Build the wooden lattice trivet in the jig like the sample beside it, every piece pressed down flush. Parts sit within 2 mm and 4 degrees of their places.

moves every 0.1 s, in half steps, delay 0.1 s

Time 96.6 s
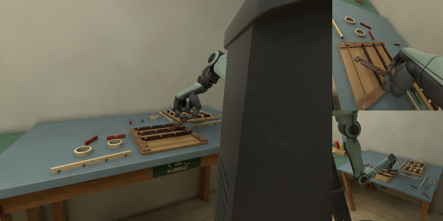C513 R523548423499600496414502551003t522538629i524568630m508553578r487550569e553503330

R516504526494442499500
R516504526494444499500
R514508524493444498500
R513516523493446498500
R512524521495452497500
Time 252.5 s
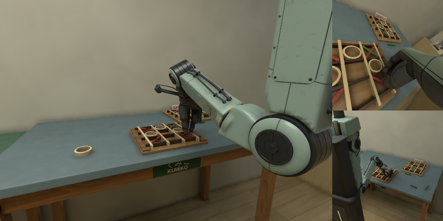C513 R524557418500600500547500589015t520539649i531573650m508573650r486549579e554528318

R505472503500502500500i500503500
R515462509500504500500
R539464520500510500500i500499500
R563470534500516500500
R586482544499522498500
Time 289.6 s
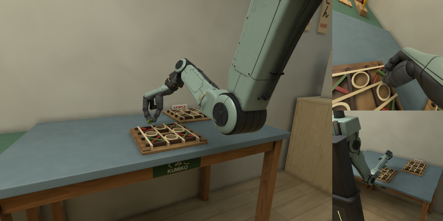C513 R484551433490599498409491540004t519543649i531567650m508566650r487549571e544523349

R487518493
R496512498
R500506500500500500500
hold
Rt502506498i500498499r500501500
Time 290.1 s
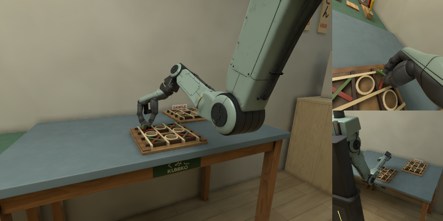C513 R479555430489599497407491535004t519543649i531567650m508566650r487549571e543523348

hold
R500500500500500497500
R500504500501500494500
R499506498499500496500
R499508498
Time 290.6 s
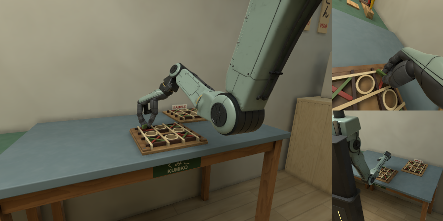C513 R480555431491600497407493535004t520544649i531568650m508566650r487550571e543523349

R501506502
R503504507
R503502507503500497500
R500502500509500495500
R496502495512500496500
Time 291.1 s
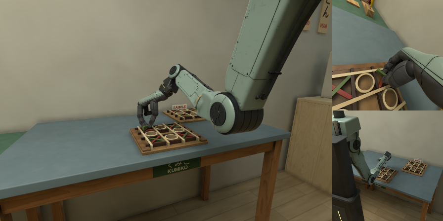C513 R480557431493600497407494535004t520544649i531567650m508566650r487550571e543523349

R498502494507500497500
R499502496506500498500
hold
R500500500500500500500
hold
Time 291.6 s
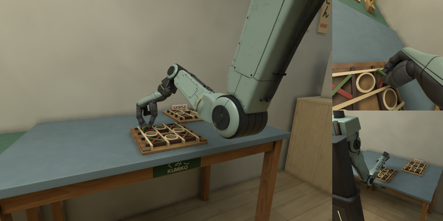C513 R480557431495600504406494535004t520544649i531567650m508566650r487550571e543524346

hold
hold
R500494500
R500488500
R500488500494496505500
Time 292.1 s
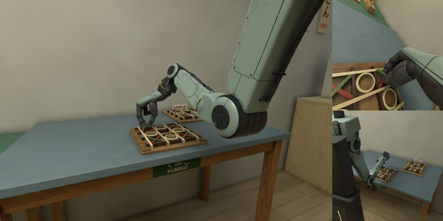C513 R480556431495600504406494535004t520544649i531567650m508566650r487550571e543524346

R500490500490494510500
R501494502493496508500t500506499m499496498
R503500500497498503500
hold
hold
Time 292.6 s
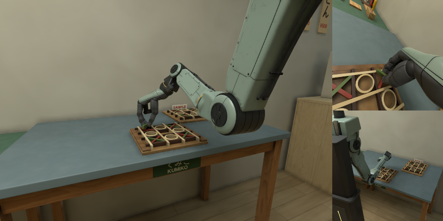C513 R480555431490600498406491532004t520543649i531567650m508566650r487550571e543523348

R497502500496500495500
R498506501492500491500
R498508501
R498508501
R503506503
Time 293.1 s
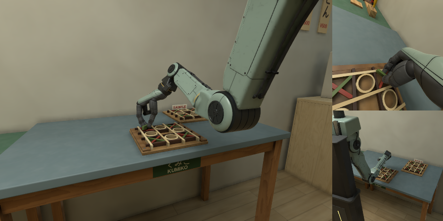C513 R479556430494600495405496532004t520543649i531567650m508566650r487550571e542522351

R503504507
R501502504506500498500
R499502498509500495500
R498502494509500495500
R498500494507500497500
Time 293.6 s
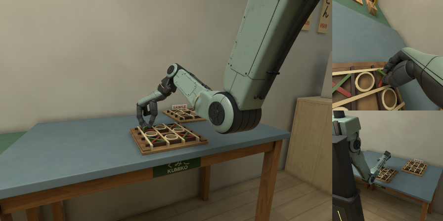C513 R480557431497600499405497532004t520543649i531567650m508565650r487550571e542523350

hold
hold
hold
hold
Rt500506498m500497499
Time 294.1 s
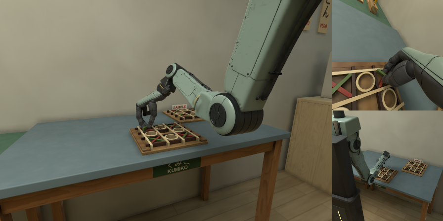C513 R480557431498600502405497532004t520543649i531567650m508565650r487550571e542523348

R500502500t500503499i500499500m500499499
Rt500499500i500501500m500500499
Rm500501500
R500500500t500499500i500501500
Rt500499500i500501500m500501500
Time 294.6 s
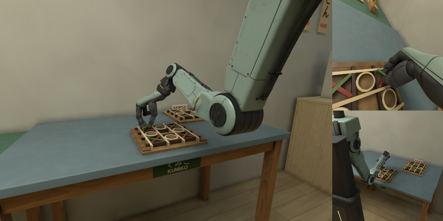C513 R480557431498600502405497532006t520543649i531569650m508567650r487550571e542523348

R500498500t500498500i500502500m500502500
Rt500494500i500505500m500506500r500500501
Rm500506500r500499504
Rt500497500m500505500r500499506
Rr500499506
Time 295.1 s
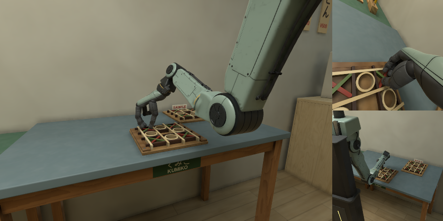C513 R480557431498600502405497532017t520537649i531574650m508573650r487550574e542523348

Rt500501500r500499504
R491496502497500497500
R482494507496500495500i499500500
R478496510r500500501
R479502509499500498500
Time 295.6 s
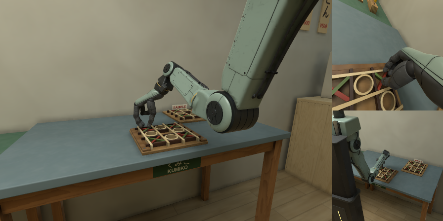C513 R477556432500600500405500532017t520538649i531574650m508574650r487548579e541522350

R487508503
R496510501
R500508500
hold
hold
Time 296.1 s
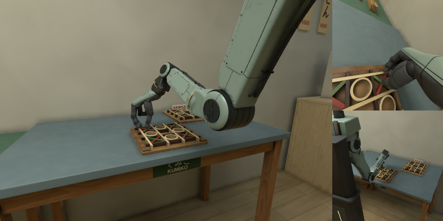C513 R475557432500600500405500532017t520538649i530574650m508574650r487549580e539522352

R500490500t499497500i500503500m500503500
R499474498t499493500i500507500m500506500
R500452497t500490500i500510500m500509500
R502438493t500489500i500510500m500510500
R502424490t500489500i500510500m500511500
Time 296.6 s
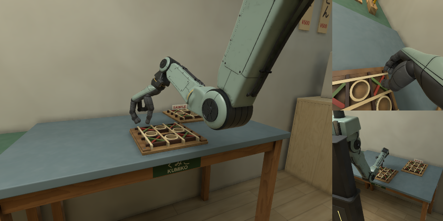C513 R475550432500600500405500532033t519530649i530582650m508582650r487549580e538521353

R502416486t500490500i500511500m500511500
R502414480t500489500i500511500m500511500
R503416475t500489500i500511500m500511500
R503422472t500489500i500511500m500511500
R504430473t500492500m500508500
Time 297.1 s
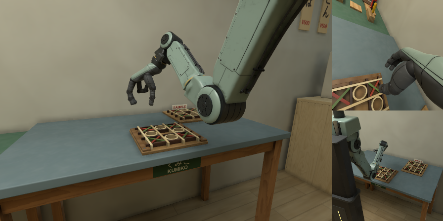C513 R476527427500600501405500532067t519513649i530599650m508599650r487549580e536519357

R502450478
R500468484
R499484493
hold
hold
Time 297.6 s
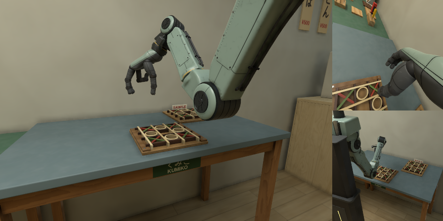C513 R476517422500600500405500532079t519507649i530605650m508605650r487549580e534517360

hold
hold
hold
hold
hold
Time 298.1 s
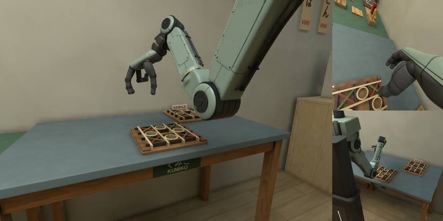C513 R476517422500600500405500532079t519507649i530605650m508605650r487549580e534517360

hold
hold
hold
hold
hold
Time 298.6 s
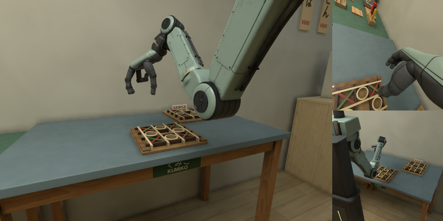C513 R476517422500600500405500532079t519507649i530605650m508605650r487549580e534517360

done
